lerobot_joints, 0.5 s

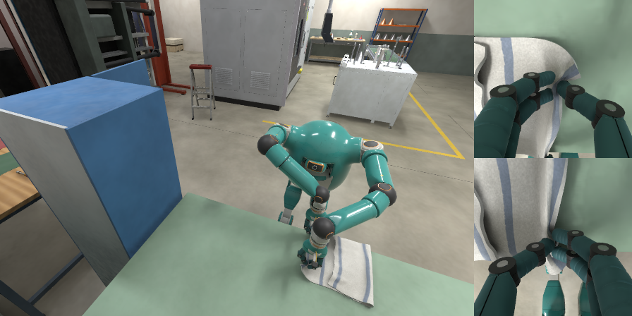R joints 131 33 -108 95 -69 55 -10, 458 49 850, 0 10 -100, 1 -100 -10, 0, tips 0 -7 146, 12 7 148, -12 5 147. L joints 111 31 -83 55 -83 82 -42, 622 46 848, -1 -1 -100, 1 -100 1, 0, tips 0 11 145, 12 -5 146, -12 -4 146. Torso joints 410. Base. Camera 1179 -63 1706, -76 -30 -57, -38 93 2
{"right_j1.pos": 131.0, "right_j2.pos": 32.9, "right_j3.pos": -107.7, "right_j4.pos": 95.4, "right_j5.pos": -69.1, "right_j6.pos": 55.4, "right_j7.pos": -10.3, "right_grip.pos": 0, "right_thumb_x.pos": 0.0, "right_thumb_y.pos": -6.6, "right_thumb_z.pos": 146.1, "right_index_x.pos": 11.5, "right_index_y.pos": 7.0, "right_index_z.pos": 147.7, "right_middle_x.pos": -11.5, "right_middle_y.pos": 5.3, "right_middle_z.pos": 146.6, "left_j1.pos": 111.1, "left_j2.pos": 31.2, "left_j3.pos": -83.5, "left_j4.pos": 55.2, "left_j5.pos": -82.9, "left_j6.pos": 82.5, "left_j7.pos": -42.2, "left_grip.pos": 0, "left_thumb_x.pos": 0.0, "left_thumb_y.pos": 11.5, "left_thumb_z.pos": 145.2, "left_index_x.pos": 11.5, "left_index_y.pos": -5.1, "left_index_z.pos": 146.5, "left_middle_x.pos": -11.5, "left_middle_y.pos": -4.1, "left_middle_z.pos": 146.4, "t1.pos": 410.1, "forward.pos": 0.0, "left.pos": 0.0, "turn_left.pos": 0.0}

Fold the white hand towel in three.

{"right_j1.pos": 133.3, "right_j2.pos": 29.6, "right_j3.pos": -105.2, "right_j4.pos": 91.2, "right_j5.pos": -65.9, "right_j6.pos": 60.0, "right_j7.pos": -10.4, "right_grip.pos": 0, "right_thumb_x.pos": 0.0, "right_thumb_y.pos": 24.2, "right_thumb_z.pos": 125.8, "right_index_x.pos": 11.5, "right_index_y.pos": -19.0, "right_index_z.pos": 133.2, "right_middle_x.pos": -11.5, "right_middle_y.pos": -17.8, "right_middle_z.pos": 133.1, "left_j1.pos": 111.4, "left_j2.pos": 39.0, "left_j3.pos": -82.0, "left_j4.pos": 61.8, "left_j5.pos": -79.4, "left_j6.pos": 81.3, "left_j7.pos": -43.5, "left_grip.pos": 0, "left_thumb_x.pos": 0.0, "left_thumb_y.pos": -17.6, "left_thumb_z.pos": 127.1, "left_index_x.pos": 11.5, "left_index_y.pos": 18.4, "left_index_z.pos": 133.2, "left_middle_x.pos": -11.5, "left_middle_y.pos": 18.6, "left_middle_z.pos": 133.4, "t1.pos": 410.8, "forward.pos": 0.0, "left.pos": 0.0, "turn_left.pos": 0.0}
